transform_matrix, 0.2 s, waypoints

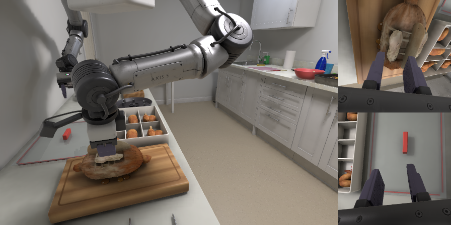R 112 -202 167, 41 56 -72, 81 -59 0, 40. L 335 280 157, -26 -27 -93, -63 -68 37, 33. Base. Camera 599 613 393, -80 -47 -36, -51 86 -1
right matrix: 0.425 0.805 0.414 0.112 0.582 -0.593 0.556 -0.202 0.693 0.004 -0.721 0.167; gripper: 0.040
left matrix: 0.733 -0.630 -0.256 0.335 -0.680 -0.680 -0.273 0.280 -0.003 0.374 -0.927 0.157; gripper: 0.033
base: 0.000 0.000 0.000

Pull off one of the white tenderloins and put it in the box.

right matrix: 0.425 0.805 0.414 0.112 0.583 -0.593 0.556 -0.202 0.693 0.005 -0.721 0.167
left matrix: 0.733 -0.629 -0.257 0.329 -0.680 -0.681 -0.273 0.275 -0.003 0.375 -0.927 0.138
